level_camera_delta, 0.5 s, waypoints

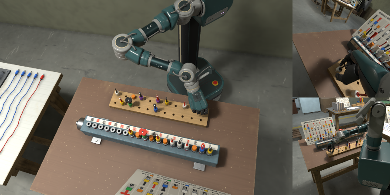R 141 1038 483, 16 99 4, 24 0 -97, 16, tips 15 25 124, 15 68 126, 6 43 74, -10 40 66, -22 39 60. Base. Camera 1874, -12 87 47, 99 13 0

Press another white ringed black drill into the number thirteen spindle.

R500502500501499500489t500506500i500491500m500500500r500500500l500500500 B500500500
